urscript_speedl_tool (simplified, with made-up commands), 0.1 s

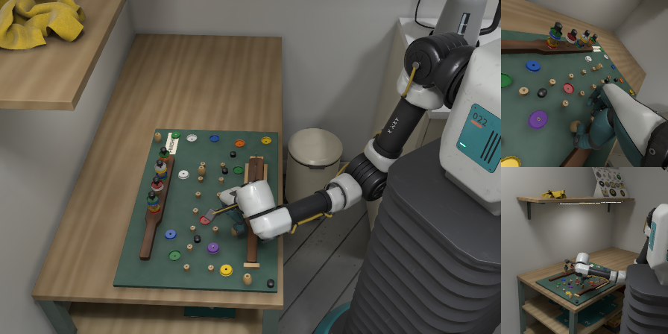R -46 1003 793, 0 100 0, -44 0 90, 24, tips 17 19 107, 16 74 107, 6 43 74, -10 41 66, -22 39 59. Base. Camera 1048, 0 71 70, 100 0 0

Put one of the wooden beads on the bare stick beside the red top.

speedl(in_tool([-0.006, -0.042, 0.017, 0.00, 0.00, 0.17]), a=5)
rq_move(189)
set_thumb([0.000, 0.000, 0.000])
set_index([0.000, 0.000, 0.000])
set_middle([0.000, 0.000, 0.000])
set_ring([0.000, 0.000, 0.000])
set_little([0.000, 0.000, 0.000])
set_base([0.000, 0.000, 0.00])
